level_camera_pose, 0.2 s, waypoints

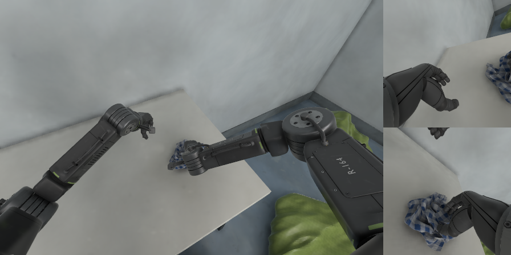R -11 613 382, -1 99 13, -9 -13 99, 31, tips 13 17 104, 18 61 105, 3 62 105, -11 62 102, -23 64 92. L -169 517 433, 1 100 5, -11 5 -99, 43, tips 13 -12 104, 17 -67 105, 3 -67 105, -11 -67 102, -23 -69 92. Base. Head 0 49. Camera 1458, 0 75 66, 100 0 0
R497653346499599513491487599031t500500500i500500500m500500500r500500500l500500500 L458629358501600505489505401043t500500500i500500500m500500500r500500500l500500500 B500500500 E500500

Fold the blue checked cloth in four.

R497655346499599514490486599031 L458629358501600505489505401042t500501500r500499500l500498500 B500499500
